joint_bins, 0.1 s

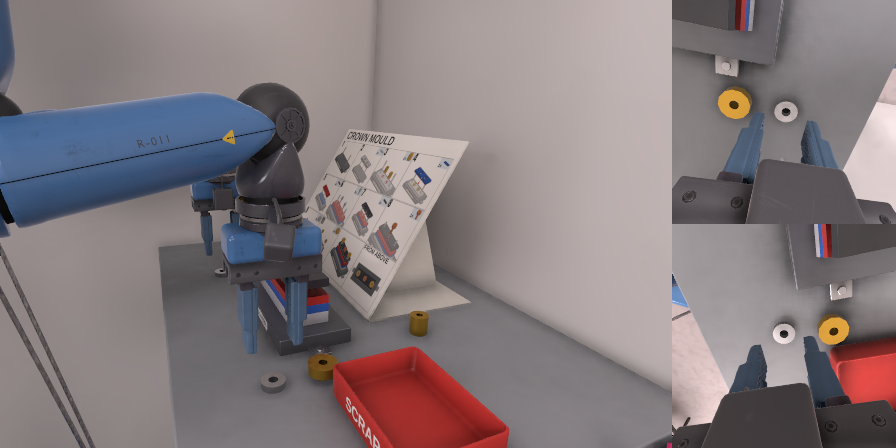R joints -15 -8 108 0 -100 -75, 375 -138 925, 0 0 -100, 100 0 0, 40. L joints 0 -10 108 0 -98 -90, 375 215 917, 1 0 -100, -100 0 -1, 40. Torso joints 831. Base. Camera 269 -539 1159, 39 88 -26, 92 -40 3

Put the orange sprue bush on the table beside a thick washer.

121 134 133 128 117 135 108 129 132 130 128 122 127 146 128 128 128 128
